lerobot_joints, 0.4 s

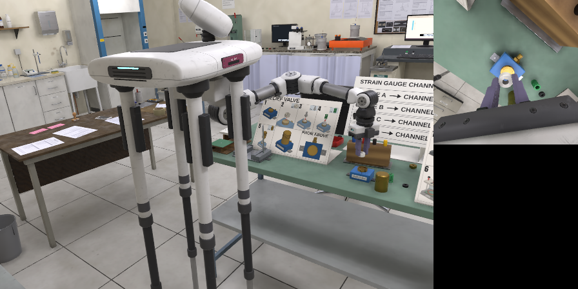R joints 28 103 98 84 76 84 -159, 444 -541 115, 1 1 -100, 75 -66 0, 25. Torso joints 673. Base. Camera -995 -805 696, 77 53 -35, 55 -84 -7
{"j1.pos": 27.8, "j2.pos": 103.0, "j3.pos": 97.9, "j4.pos": 84.2, "j5.pos": 76.3, "j6.pos": 84.5, "j7.pos": -159.3, "grip.pos": 23, "t1.pos": 673.2, "forward.pos": 0.0, "left.pos": 0.0, "turn_left.pos": 0.0}

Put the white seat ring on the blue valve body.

{"j1.pos": 29.9, "j2.pos": 99.8, "j3.pos": 101.0, "j4.pos": 83.0, "j5.pos": 79.1, "j6.pos": 80.8, "j7.pos": -162.4, "grip.pos": 20, "t1.pos": 673.2, "forward.pos": 0.0, "left.pos": 0.0, "turn_left.pos": 0.0}
